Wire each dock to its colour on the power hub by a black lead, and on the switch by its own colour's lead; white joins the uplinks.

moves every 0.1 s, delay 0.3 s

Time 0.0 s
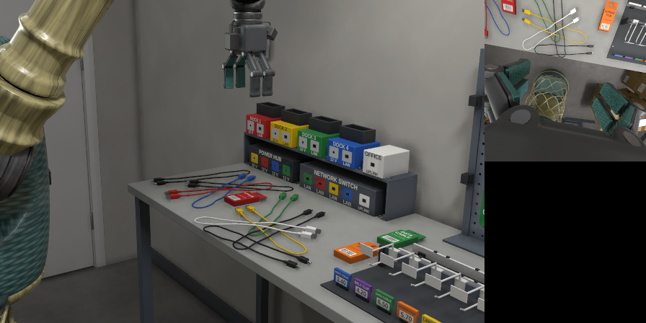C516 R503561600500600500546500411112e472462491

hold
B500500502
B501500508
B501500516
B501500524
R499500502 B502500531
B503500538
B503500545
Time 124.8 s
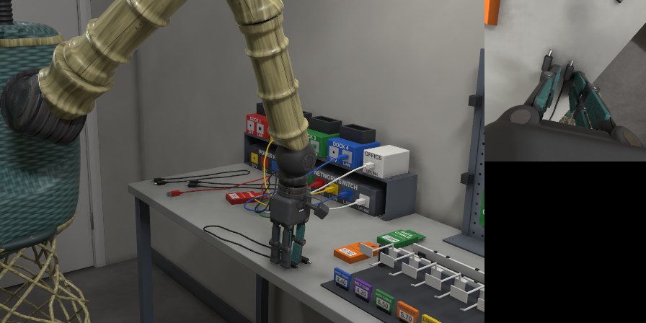C516 R525650579494600505433500426026e488484543

hold
hold
hold
hold
hold
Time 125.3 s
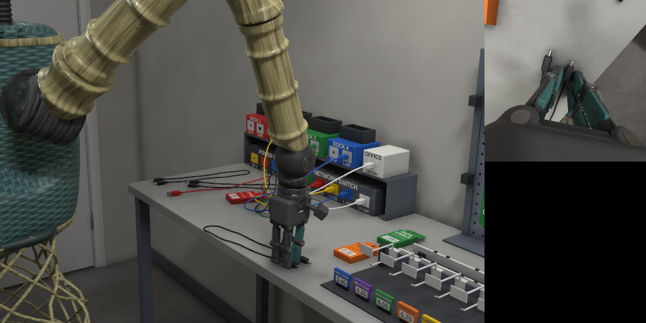C516 R525650579495600505433500426011e488484543

R499487501
R500473501499498500500e480485489
R500456502499494500500e469480479
R500445505500489500500e462478474
R503447516500486500500e469482482
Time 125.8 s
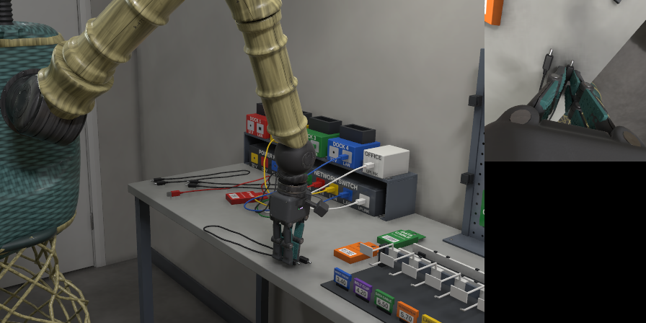C516 R525646579495600505433500426011e487483542

R506457529500484500500e483490495
R510472546499481501500e503499509
R513484557500479501500e519506519
R514491563500477500500e527510525
R514493564501476500500
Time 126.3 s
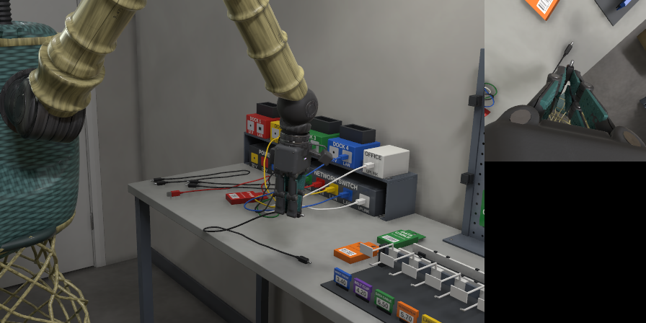C516 R527621588495600503453500412011e471473534

R512494563501475500500
R513494564501475500500
R513495564501475500500e526515534
R513495564501475500500e525516534
R513495564501476500500e523515537
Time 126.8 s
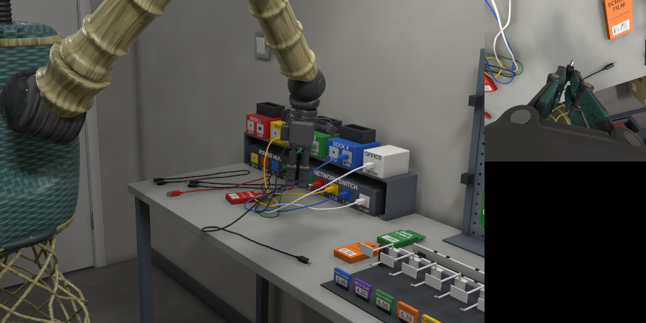C516 R534616622493600499495499400011e484477548

R513494564501478500500e521515541
R514495565501480499500e519515543
R516497563502482499500
R524502559501485500500
R530507553501488500500
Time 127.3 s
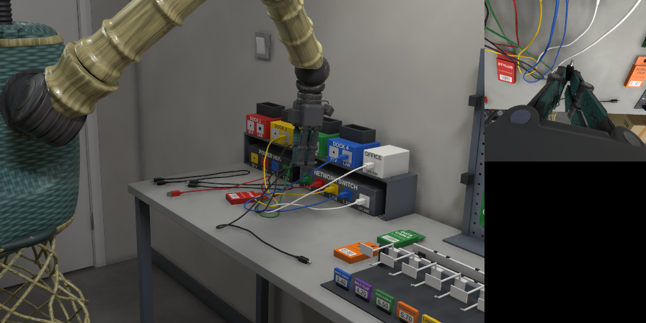C516 R541613656493600496538499407011e496485570

R528510537501493500500e515524531
R521509520e511518517
R511504507e505509507
R503501502e501503501
R500500501500500499500
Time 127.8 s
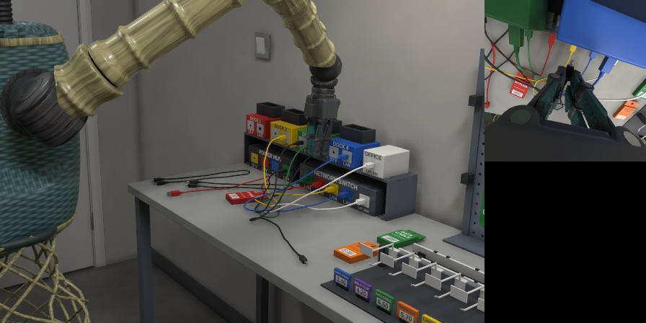C516 R553615682494600495557500418011e505496593

hold
hold
R502500501
R504499502
R504498503
